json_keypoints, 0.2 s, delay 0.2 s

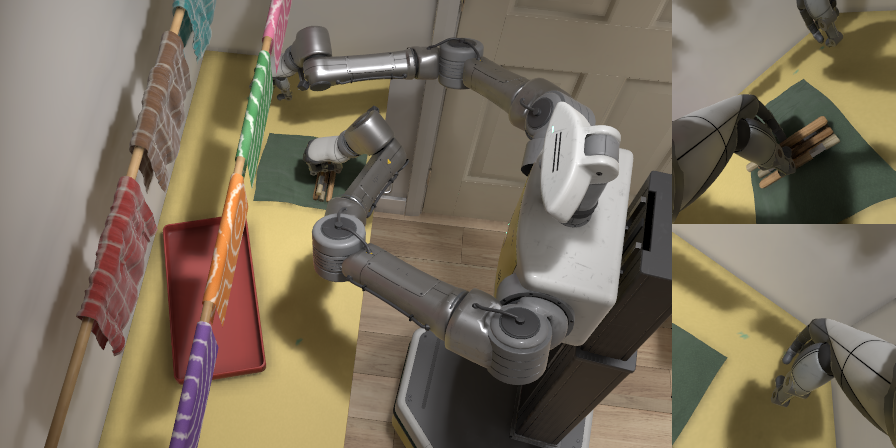R 749 -411 802, 0 0 -100, 100 5 0, 11, tips 17 31 122, 18 70 124, 7 47 80, -11 44 71. L 567 -246 792, 0 0 -100, -99 -11 0, 1, tips 18 -39 122, 19 -65 123, 7 -48 69, -11 -46 62. Base. Camera 265 745 2441, 13 -46 -88, -96 -27 0
{"right": {"points": [749.3, -411.0, 922.1, 733.8, -411.6, 802.1, 764.5, -409.9, 802.1], "thumb": [16.5, 31.5, 122.4], "index": [18.0, 70.2, 123.9], "middle": [6.8, 46.6, 79.7], "ring": [-10.9, 43.7, 71.0]}, "left": {"points": [566.9, -246.7, 911.6, 556.3, -247.6, 791.6, 577.4, -245.4, 791.6], "thumb": [17.8, -39.0, 122.2], "index": [18.7, -64.6, 123.4], "middle": [7.0, -48.2, 69.4], "ring": [-10.9, -46.3, 61.9]}, "base": [0.0, 0.0, 0.000]}

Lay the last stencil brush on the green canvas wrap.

{"right": {"points": [749.3, -411.1, 922.1, 733.9, -411.7, 802.1, 764.5, -410.0, 802.1], "thumb": [16.5, 31.2, 122.4], "index": [18.0, 69.8, 123.9], "middle": [6.7, 46.9, 79.2], "ring": [-10.9, 43.7, 71.1]}, "left": {"points": [567.2, -246.7, 909.8, 557.2, -247.6, 789.8, 577.1, -245.5, 789.8], "thumb": [17.8, -43.1, 120.5], "index": [19.6, -60.3, 121.3], "middle": [7.0, -47.7, 70.2], "ring": [-10.8, -45.4, 62.0]}}
